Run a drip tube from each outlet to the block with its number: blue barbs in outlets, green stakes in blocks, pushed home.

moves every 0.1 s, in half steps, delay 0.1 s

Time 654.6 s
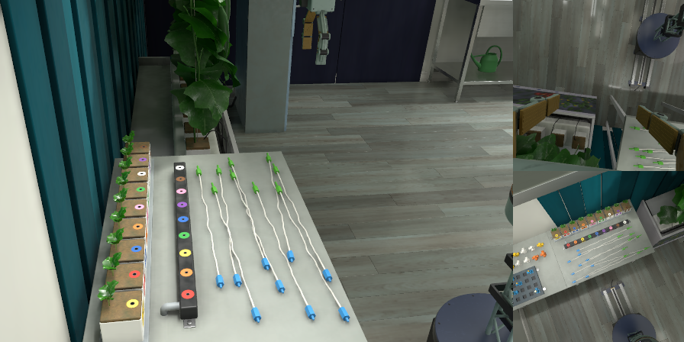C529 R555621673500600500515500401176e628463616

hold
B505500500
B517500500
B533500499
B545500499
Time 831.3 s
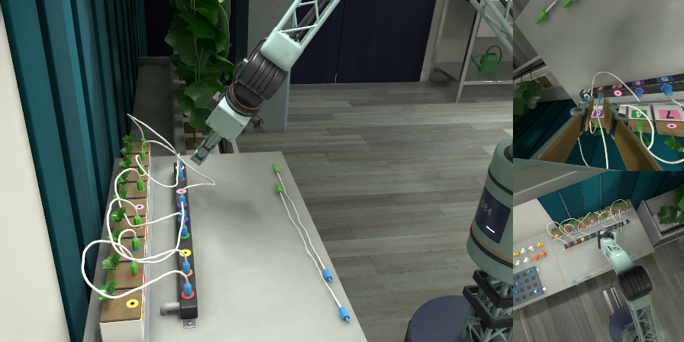C529 R469651545456579542466529410024e579494522

R565480480539460466500
R565500481538462462500
R564516486537462460500
R563524486537464458500
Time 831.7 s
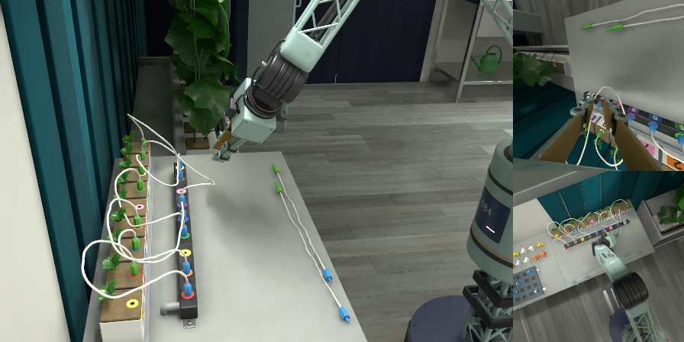C529 R484649540462576552508558419024e586490513

R561528489537464458500
R559530489536464456500
R559532489534464456500
R555534488534466456500
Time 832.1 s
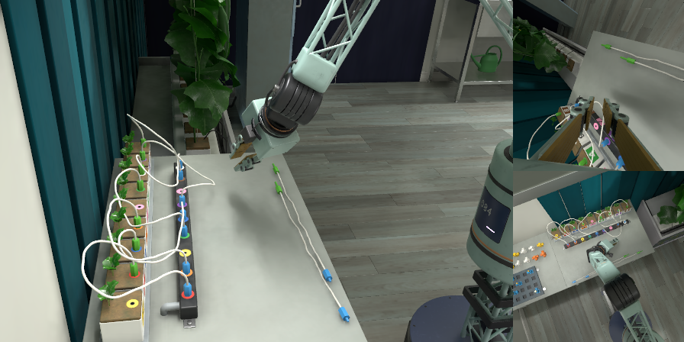C529 R496655538468573561546568443024e584493505

R555532488534466454500
R555534488533468452500
R555532490531468453500
R555532488531468453500
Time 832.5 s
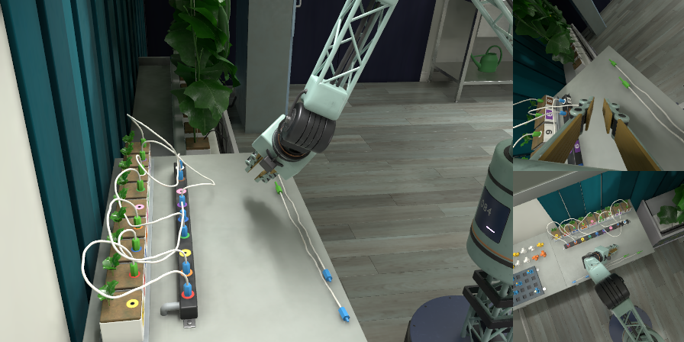C529 R507660536473567569575560471024e582498498

R555532490531468453500
R553532489531470453500
R551530491531472453500
R550532494531472451500
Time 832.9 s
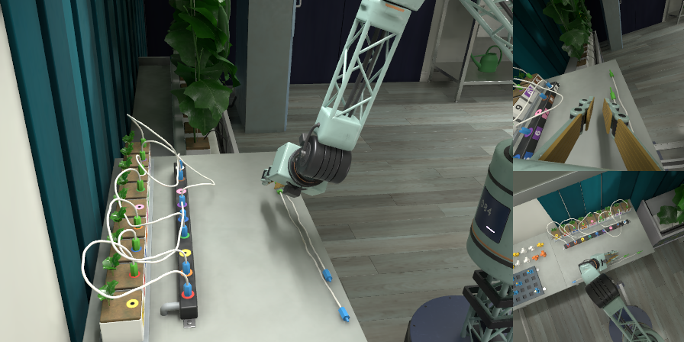C529 R519668533478558578595529506024e578509485

R544540503528478456500
R536544514523484461500
R518534514515492476500
R507518511
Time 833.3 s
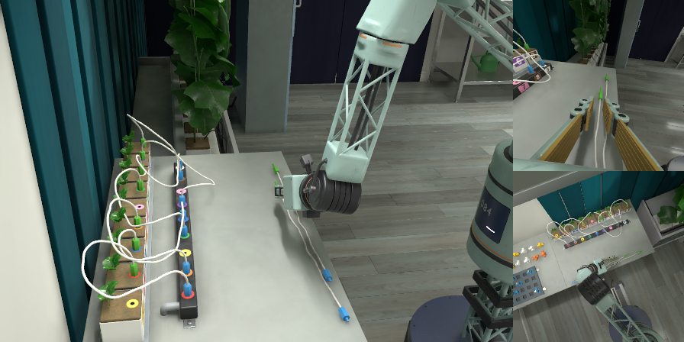C529 R526676535481550585598501522024e573520479

hold
hold
hold
R493502531
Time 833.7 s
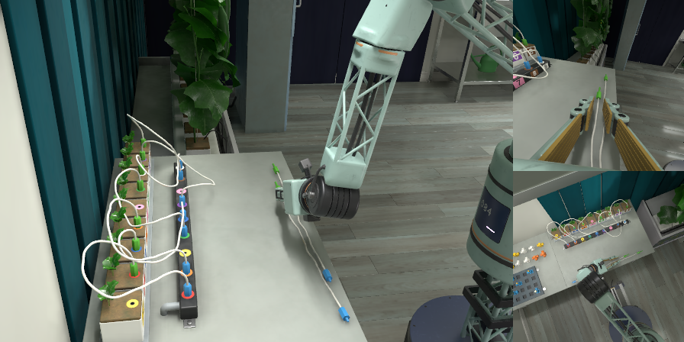C529 R527676536482550585598500521024e572521479

R486504561
R484514576
R486522566
R490528544
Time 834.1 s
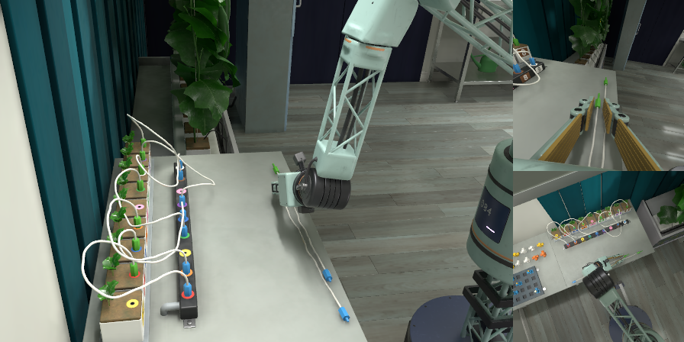C529 R524679549482550585598500521024e567522488

R495528522
R499518504
hold
R500506500498500500476
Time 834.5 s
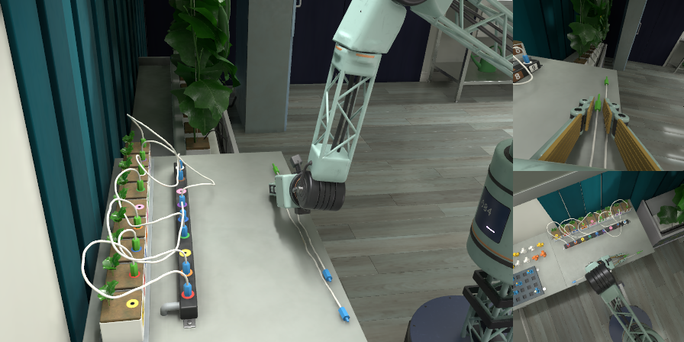C529 R523682552482550585598500521024e565526490

hold
hold
hold
hold
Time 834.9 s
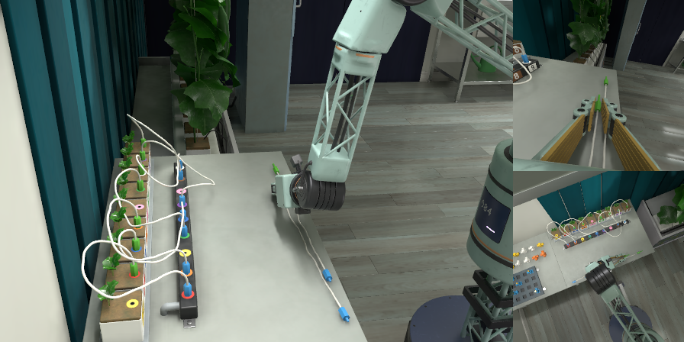C529 R524682552482550585598500520014e565525490

hold
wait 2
R496504499498498500510
R496504499498498500507
hold
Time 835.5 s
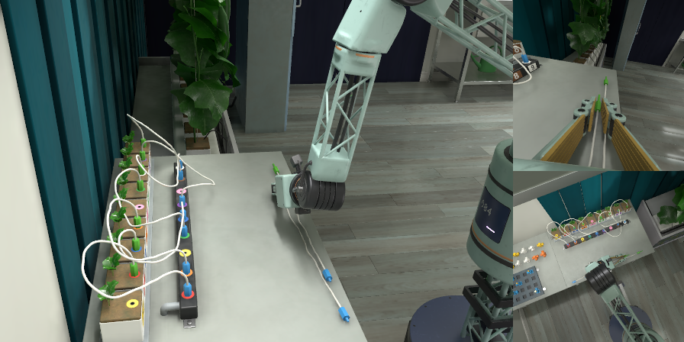C529 R524682552482550585598499521015e565525490

hold
R500504498
R501500498
R501500496
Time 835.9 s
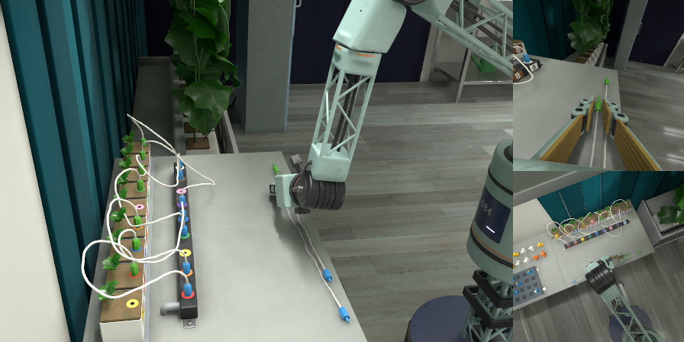C529 R523682551482550585598499521021e565525490

R501504496
R501506496
R501506496500500500479
hold
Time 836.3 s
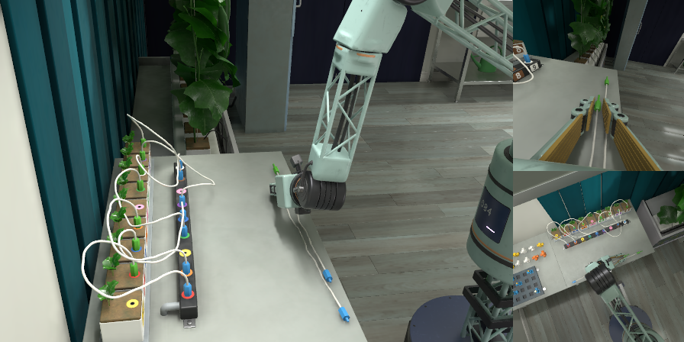C529 R523682551482550585598500521021e565525489

hold
hold
hold
hold
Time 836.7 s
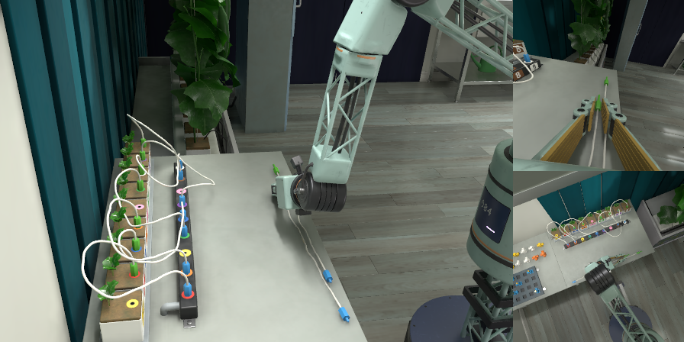C529 R524682551482549585598499521015e565526489

hold
hold
R495492497494502501500
R488478495490506500500
R474462486477514498500
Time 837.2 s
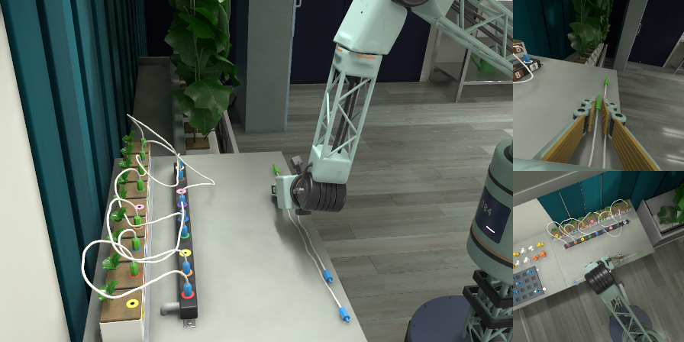C529 R523681550482551584598500521014e566523490

R455454478461522493500
R439452470449528494500
R427456465443530496500
R422460460442530500500
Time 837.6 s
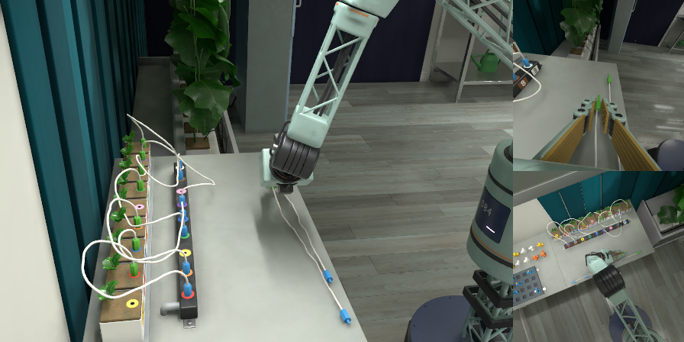C529 R514672546497571570600500504014e572508505

R420462460441530504500
R418464461440530509500
R417460459439530513500
R417460459440530517500
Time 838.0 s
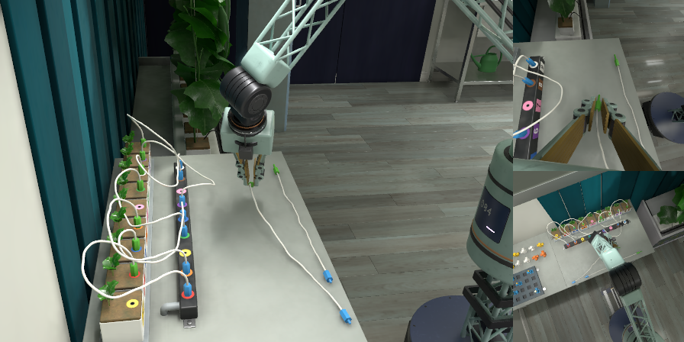C529 R497664537508593537598499482014e573502521

R416460459439532519500
R416460459439532521500
R417460459442530525500
R413460456447530528500
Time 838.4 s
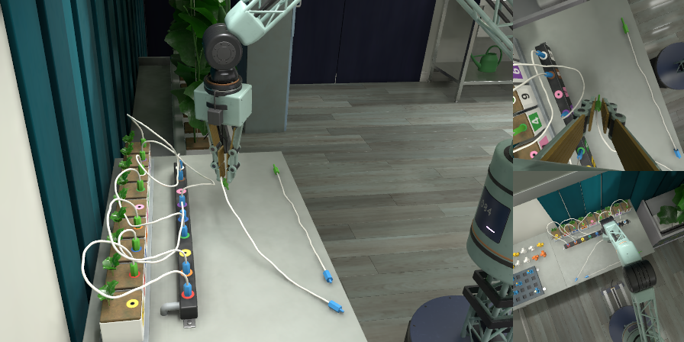C529 R480656528500600498592500460014e574499536

R406460454450530529500
R397464452455526528500
R387466446463522526500
R381480445469520524500
